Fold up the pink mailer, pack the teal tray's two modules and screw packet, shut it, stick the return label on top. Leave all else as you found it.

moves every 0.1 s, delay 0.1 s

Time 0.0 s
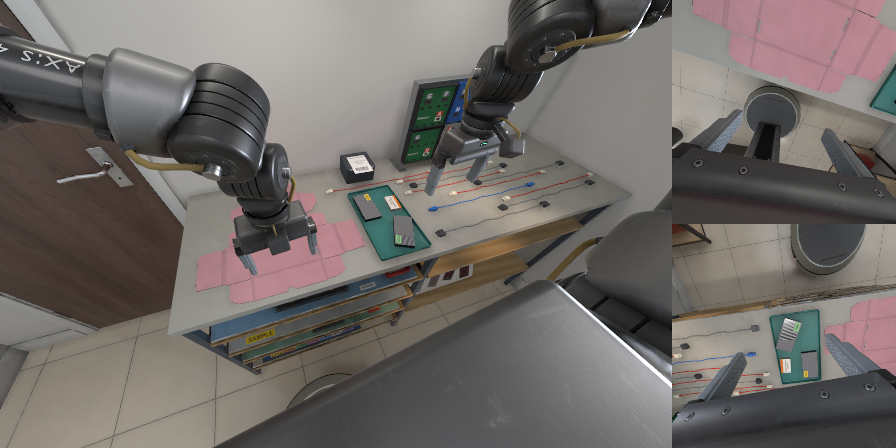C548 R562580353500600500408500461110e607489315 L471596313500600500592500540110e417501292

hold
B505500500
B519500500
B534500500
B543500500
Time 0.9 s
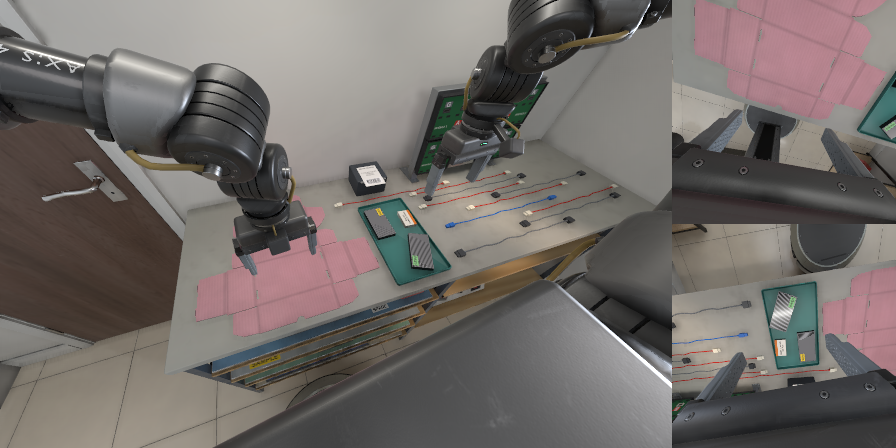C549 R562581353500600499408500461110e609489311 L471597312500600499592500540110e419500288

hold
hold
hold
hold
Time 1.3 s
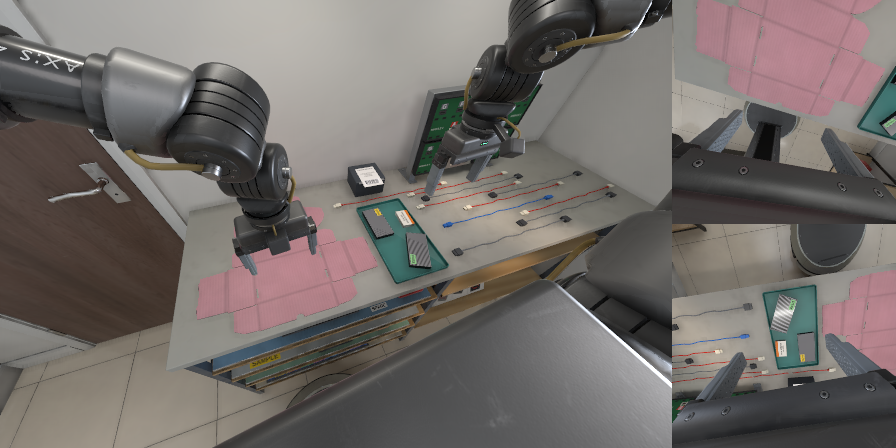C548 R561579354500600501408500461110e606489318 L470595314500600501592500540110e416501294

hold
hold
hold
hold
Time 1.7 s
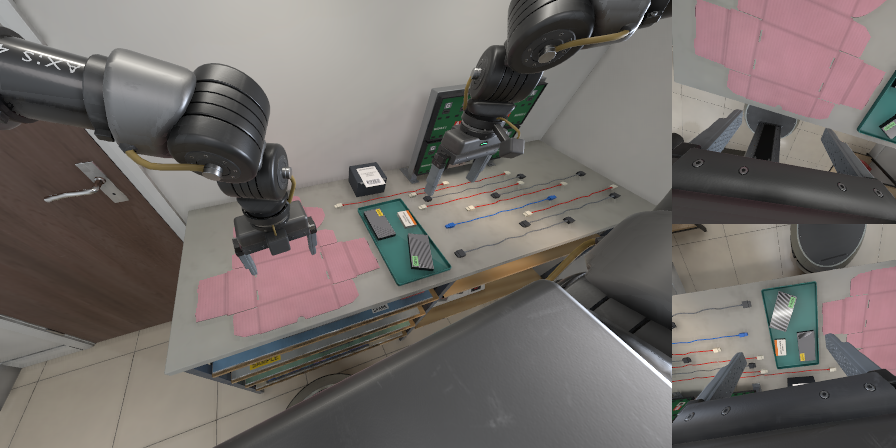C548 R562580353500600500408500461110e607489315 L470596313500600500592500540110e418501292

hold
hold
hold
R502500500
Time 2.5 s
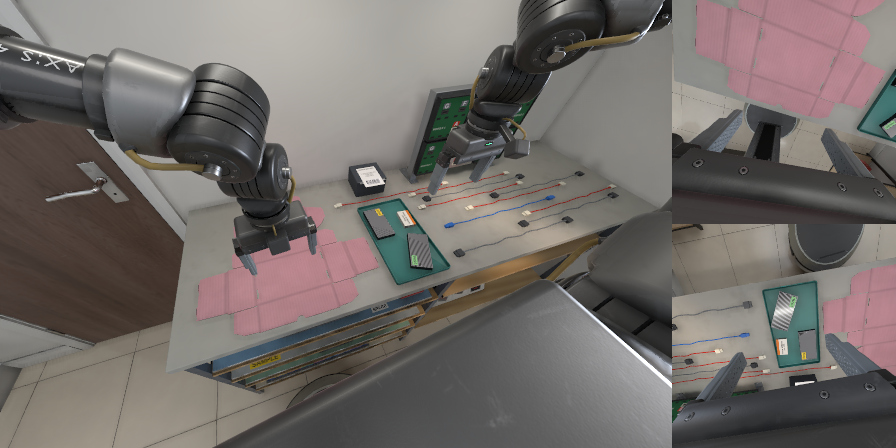C548 R564580354497600502407498463110e610490314 L471596313500600500592500540110e418501292

R516505503502505505500e521512488
R518506502502505506500e525517486
R518509502502506507500e527521486
R518512501502506508500e529525485
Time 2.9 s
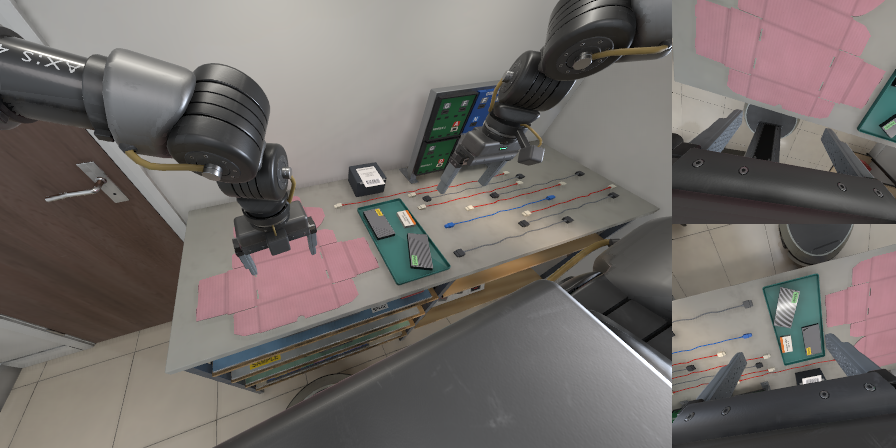C548 R571582355490599505405492469110e619495309 L470596313500600500592500540110e418501292

R516516501502505509500e529530485
R513520501502505510500e529536486
R509525501502504510500e528541489
R503528501502503511500
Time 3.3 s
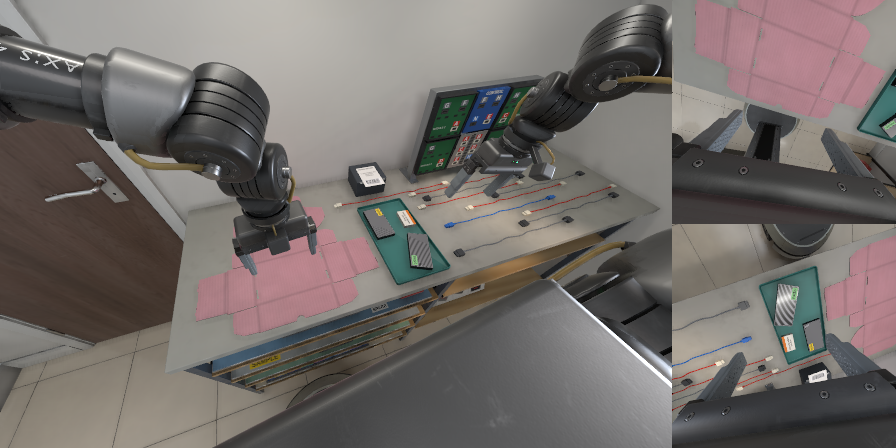C548 R576589356477597508405480476110e630507303 L470596313500600500592500540110e417500292

R495531501501501512500
R487533501500500512500e516553501
R478535502500498512500e512556506
R468535502501496512500e504558512
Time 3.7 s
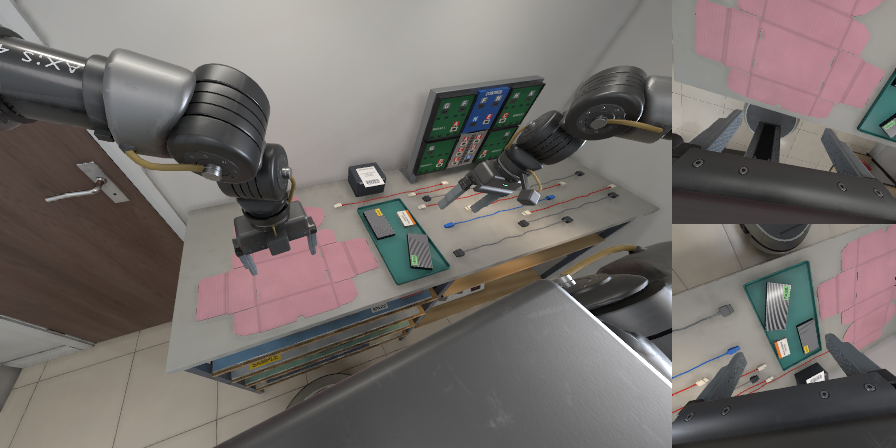C548 R574602356461592510410464477110e639526302 L470596313500600500592500540110e417501292

R459534502501493511500e498557519
R450531502502491510500e490555525 Le500500500
R442527501502489509500e482551532
R434522501503486508500e474544537
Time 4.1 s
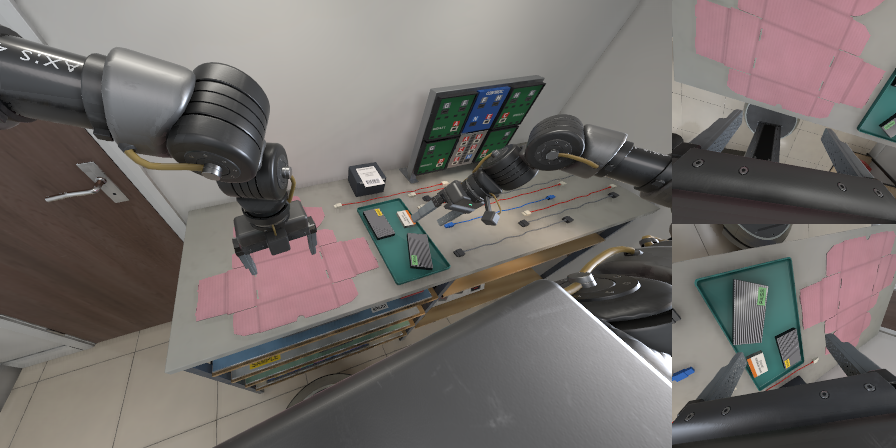C548 R556615357447585506419452467110e638550309 L470596313500600500592500540110e417501292

R430518499504484507500e467538541
R428513497506482505500e462528543
R428508494507481503500e456520545
R429503493509479501500e451510546
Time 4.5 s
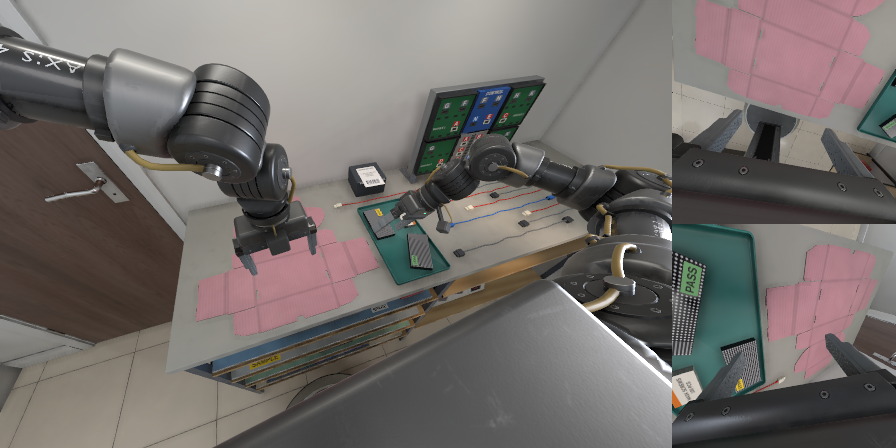C548 R529622356440580498433448447110e626565324 L470596313500600500592500540110e417500292

R434501491510479499500e448501544
R441500490512479497500e445489542
R450499491513479494500e445480538
R458498493514480492500e446474533
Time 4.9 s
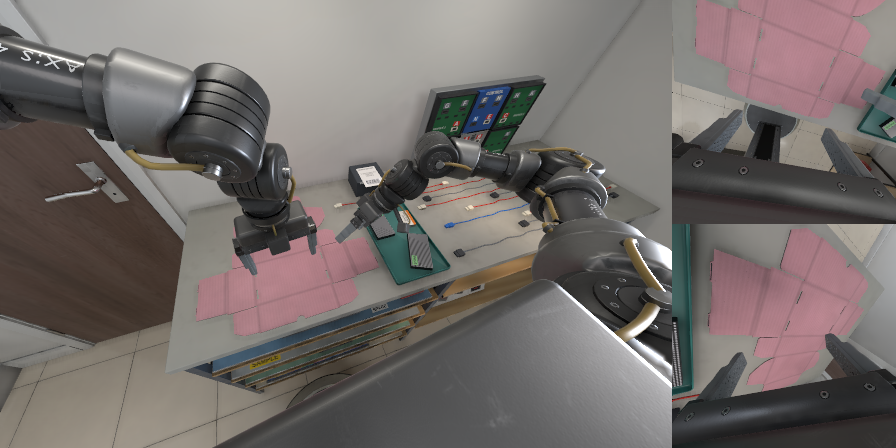C548 R503623352443582492452459422110e605566342 L470596313500600500592500540110e418500292

R465498495515481491500e446467528
R473498499516482490500e449464522
R484499504516484488500e454460517
R495500509516486486500e458457511
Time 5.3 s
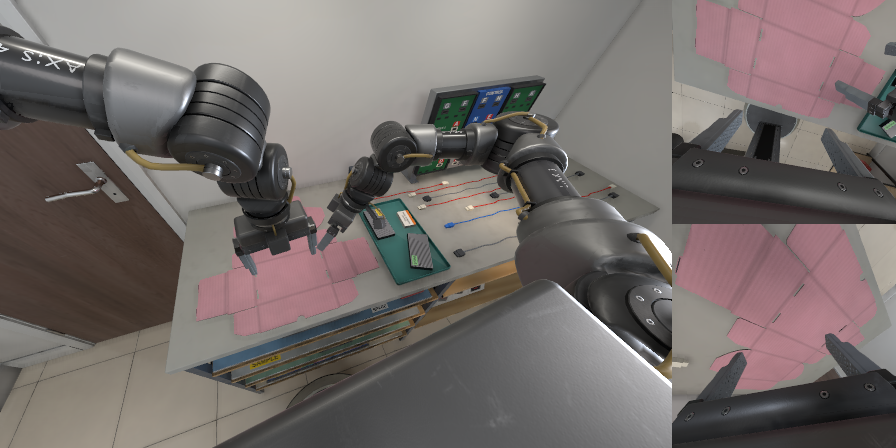C548 R490622351456590497471483406110e583554354 L471596313500600500592500540110e418501292

R502499514516488485500e460455506
R507497518515489485500e465456502
R509494522515491486500e468457498
R511491524515493487500e473461496
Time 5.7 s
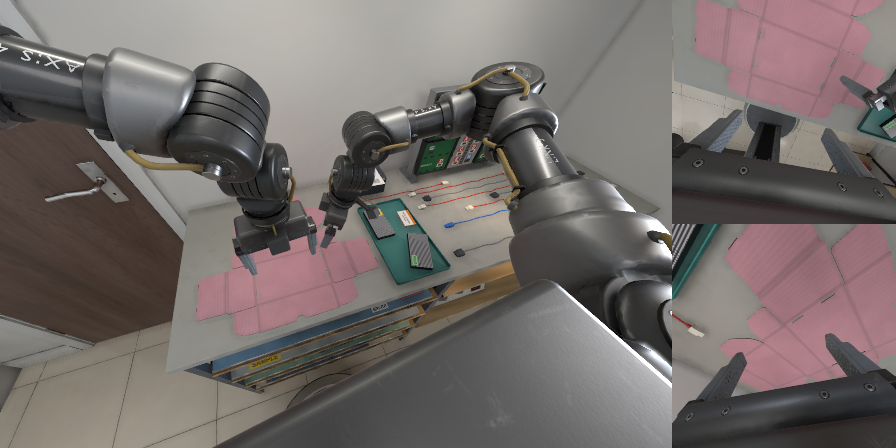C548 R491622357474596511487508401110e567537357 L471596313500600500592500540110e418501292

R513488524514494488500e475462493
R514486524513495488500e478466492
R514486523512496489500e481471492
R512486520510497491500e484475492
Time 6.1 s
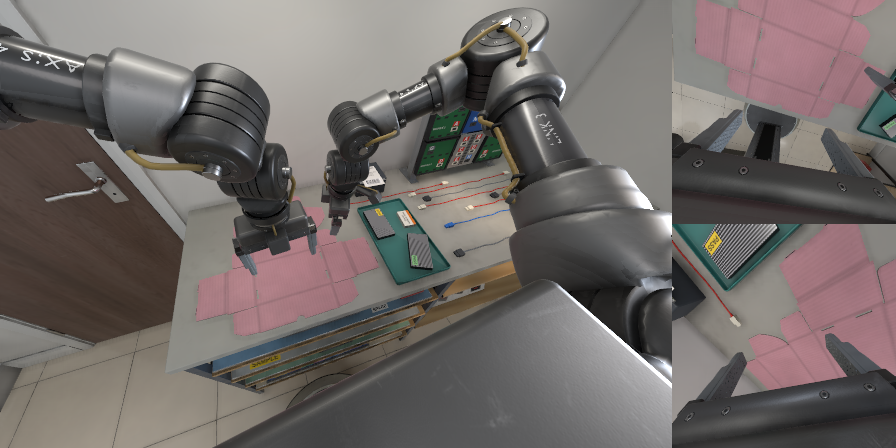C548 R496617367488595528498528404110e557522355 L470596313500600500592500540110e418500292

R510487517509498493500e487478492
R509489515507498494500e489483493
R507491511505499495500e492488495
R504493507503499497500e496493497
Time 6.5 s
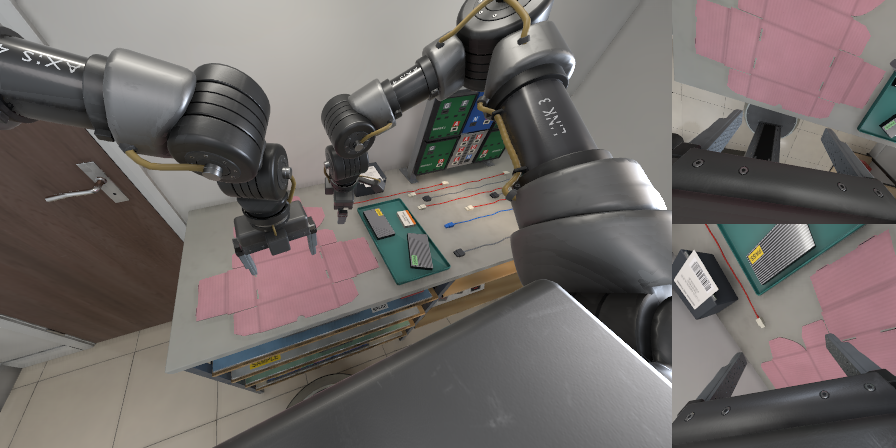C548 R500612374496592539504539408110e552513352 L470596313500600500592500540110e418501292

Re497497498
R501500501501500500500
R500500500
hold
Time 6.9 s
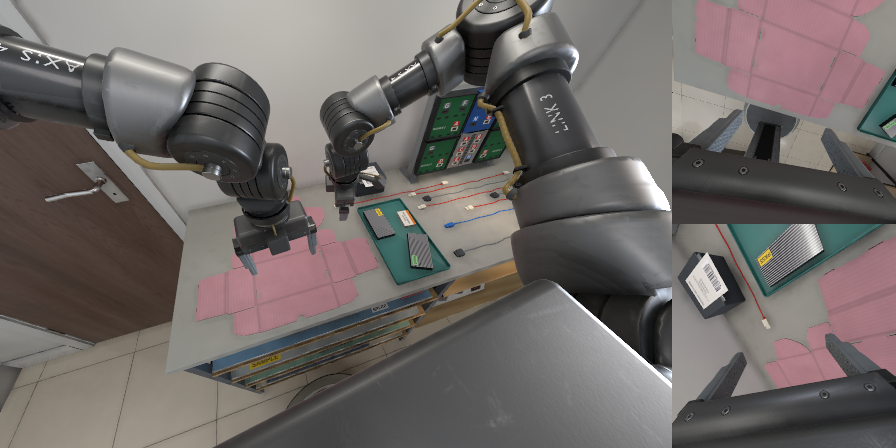C548 R500611375498591541505541409110e551511351 L470596313500600500592500540110e418500292

hold
R496503504499500500460e499509504 L499505502502477498460
R492507509498499499460e499517507 L498511504504455496460
R490510513498499499460e496518507 L498515506505443494460
R489510513e494514505 L498515507505442494460
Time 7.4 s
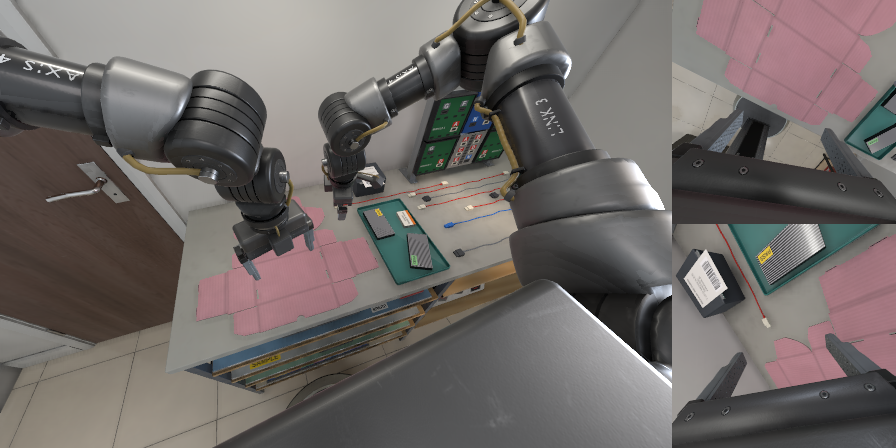C548 R499612377498592540506540408109e550514352 L470598314502600503576497565102e415503293

R490509512499499500460e494515505 L498514505505441494460
R491509511498499500460e496520506 L498514504505442494460
R491509511498499499460 L499514505504442493460
R490509512498499499460 L499515506503442490460
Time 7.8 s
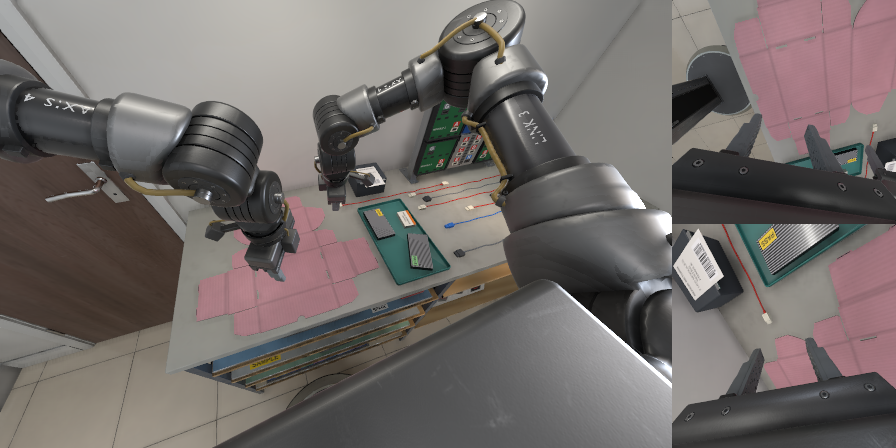C548 R495616382498593538507538408052e548521354 L469604316504599513506487599053e412510296

R489509512498499500463 L498515506503442488461
R489509512 L497515505503443486500
R490509511499500499500 L498514505503444485500e491518504
R491509512499499499500 L498514505503443484500e494516503
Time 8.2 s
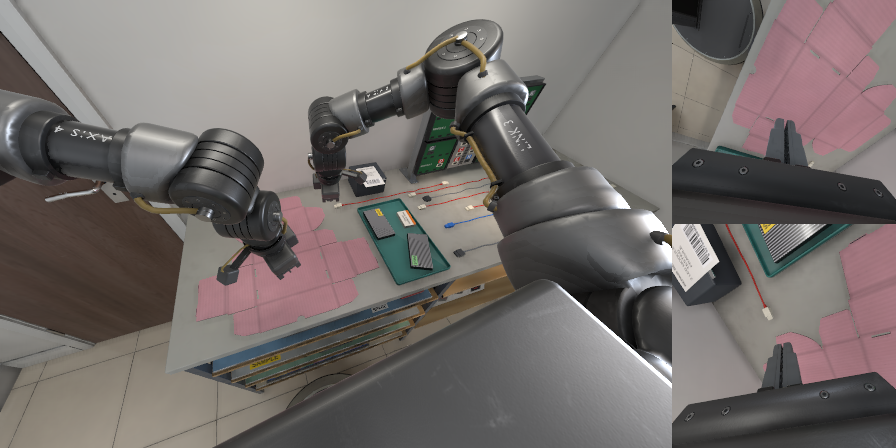C548 R491620387498594535508535407000e545525355 L469610319506598521431489572000e409518298

R490509512498499499500 L498514505503443484500
R490509512498499500500 L498514505502444484500
R489509512498499500500 L498514506500444481500
R490509512 L498514505499445478500
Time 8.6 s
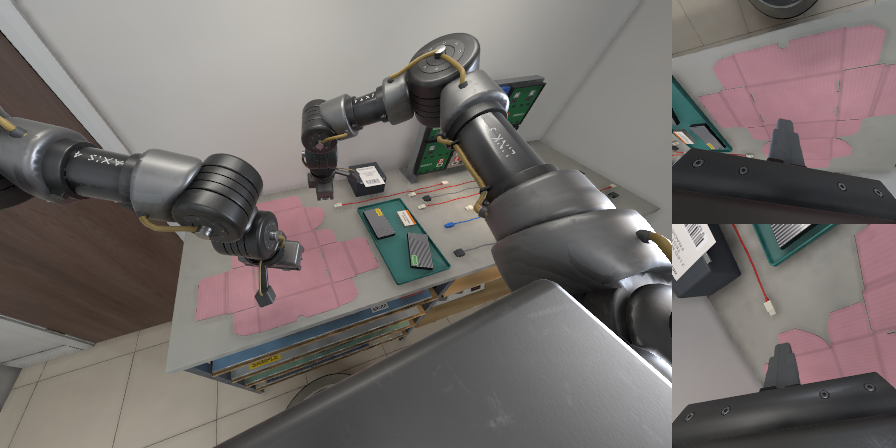C548 R487624392499595532510532406000e539529355 L468615321507595530400507502000e408525300

R490509511499499499500 L498514505499446476500e486522500
R490509512499499499500 L498514505499446475500
R490509512498499500500 L498514505499446475500
R490509512498500500500 L498514505499447476500
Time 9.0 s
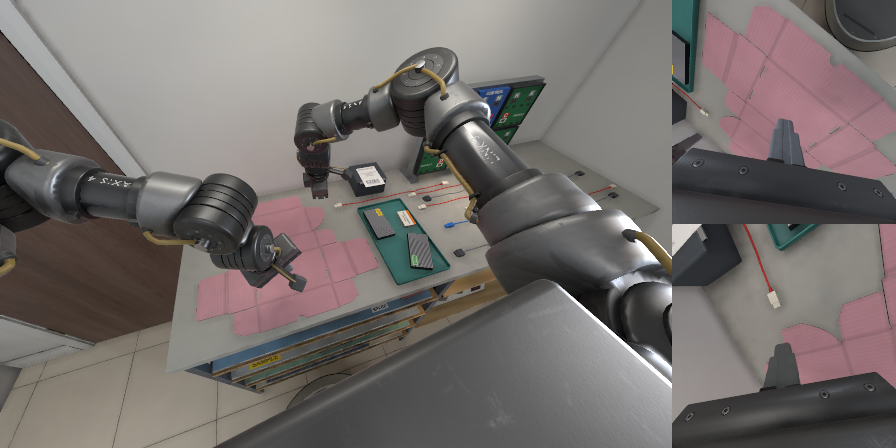C548 R483628397500595530512530405000e533533355 L467621323512592536433535434000e403534300

R491509512498500499500 L498515506498447475500
R491509512498499499500 L498515506497448473500e491524498
R490508512 L498514505495450470500
R489509512499499500500 L498514505494450468500
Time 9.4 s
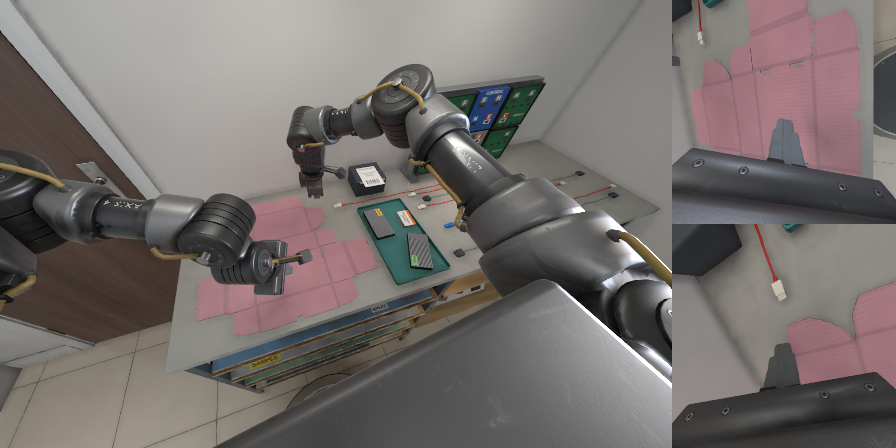C548 R479631401500596527512527405000e526538353 L466627325514589544508544410000e399544300

R489509512499499500500 L498514505494450468500
R490509512498499499500 L498514505495452468500
R491509512e474524489 L499514505495453469500e485532490
R492508510499500499500e473527488 L498513505495456471500e489528490
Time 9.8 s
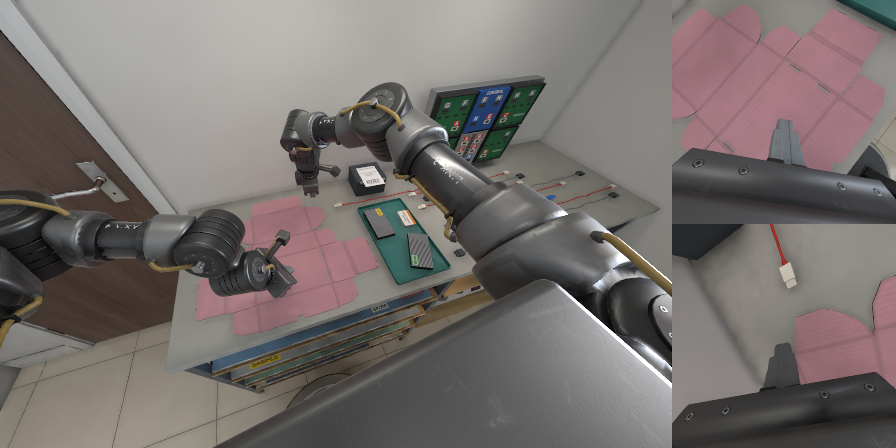C548 R475635406501597525514525404000e518544351 L466633328521584550577517439000e392558296

R494506506 L499508503497471481500
L500504501499486491500
R500500501500500500500
L501500500500500499500
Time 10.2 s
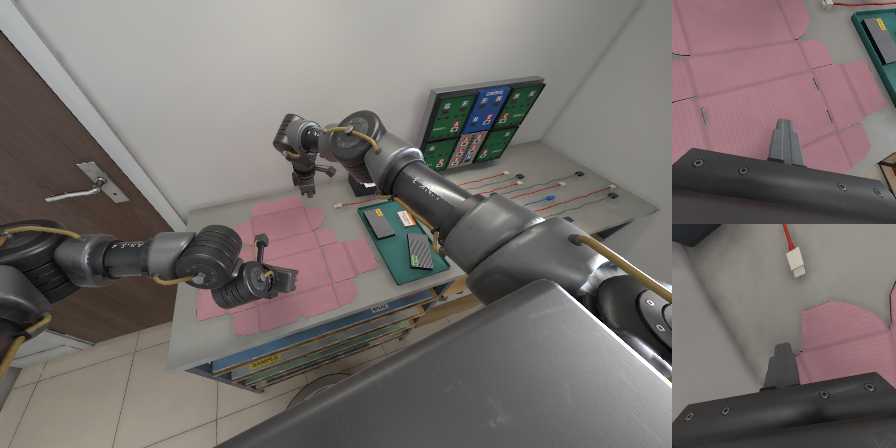C548 R472638409501597524514523404000e510553347 L465637329521581555597490477000e390566293

hold
L499500500500500500500
hold
hold
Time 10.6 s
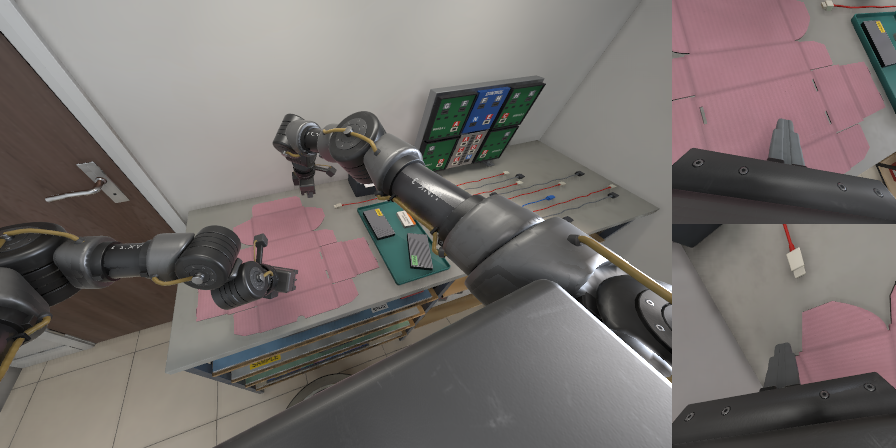C548 R472638409501597524514523404000e509553347 L465637329521580556597489478000e389567293

hold
hold
R499514500 L501515498
R499527499 L501529496
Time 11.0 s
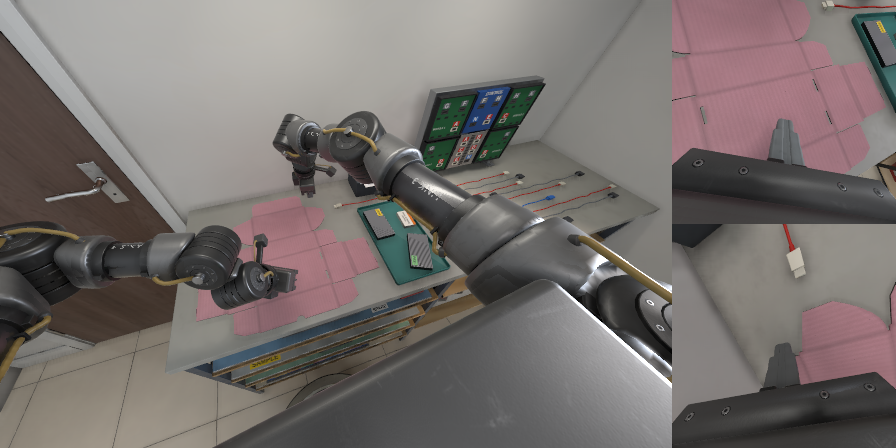C548 R472638409501597524514523404000e509553347 L465637329521580556597490478000e389567293

R499530499 L500533496
R500520500 L499525499
R500510497 L500514499
R500503495 L500511499
